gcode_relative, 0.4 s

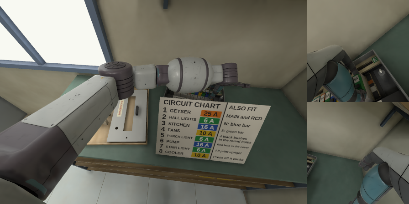R 470 -547 410, 0 0 -100, 87 -49 0, 119, tips 21 -14 152, 30 130 154, 6 130 155. L 715 -331 83, 0 -1 -100, -97 23 0, 27, tips 21 -25 153, 22 -88 155, 9 -56 79. Base. Head 3 52. Camera 197 4 623, 62 3 -79, 5 -100 0

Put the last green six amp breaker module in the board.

T2 G91 G1 X0.5 Y27.3 Z29.3 A-0.2 B0.1 C-5.0 S38.5
T2 M100 (thumb) -0.1 9.6 0.1
T2 M100 (index) -1.3 -11.2 0.1
T2 M100 (middle) 0.0 0.6 5.5
